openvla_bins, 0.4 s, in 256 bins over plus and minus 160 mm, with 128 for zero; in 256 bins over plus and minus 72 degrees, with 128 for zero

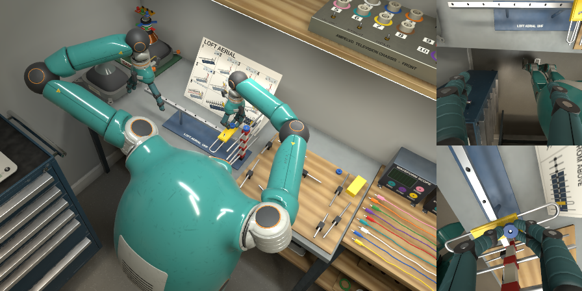R 56 -86 1393, -7 62 78, 80 -44 41, 15, tips 0 -16 144, 12 15 146, -12 17 146. L -256 -171 1202, -6 62 78, 80 50 -33, 126, tips 0 75 145, 12 -74 147, -12 -74 147. Base. Camera 1186, 6 -62 -78

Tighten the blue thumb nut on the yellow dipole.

128 127 129 123 181 194 0 128 128 128 128 128 128 128 128 128 128 128 128 128 128 128 255 128 128 128 128 128 128 128 128 128 128 128 128
